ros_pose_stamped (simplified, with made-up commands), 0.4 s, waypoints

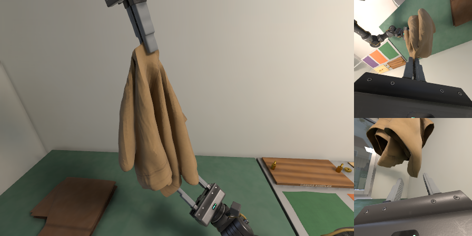R 482 20 279, 33 76 55, 77 -56 31, 52. L 456 93 661, 10 -24 -96, 68 72 -11, 4. Base. Head 6 29. Camera 141 9 685, 87 9 -48, 10 -99 0
right_pose: {position: {x: 0.4823, y: 0.0201, z: 0.2795}, orientation: {x: -0.339, y: -0.329, z: -0.814, w: 0.338}}
right_gripper: {position: 0.0522}
left_pose: {position: {x: 0.4558, y: 0.0925, z: 0.6612}, orientation: {x: 0.359, y: 0.924, z: -0.095, w: 0.093}}
left_gripper: {position: 0.0039}
base: {forward: 0.0000, left: 0.0000, turn_left: 0.000}
head: {pan: 0.100, tilt: 0.499}

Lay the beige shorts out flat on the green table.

right_pose: {position: {x: 0.5023, y: 0.0644, z: 0.3164}, orientation: {x: -0.339, y: -0.329, z: -0.814, w: 0.338}}
left_pose: {position: {x: 0.4554, y: 0.0925, z: 0.6621}, orientation: {x: 0.359, y: 0.924, z: -0.095, w: 0.093}}
left_gripper: {position: 0.0000}
head: {pan: 0.100, tilt: 0.501}
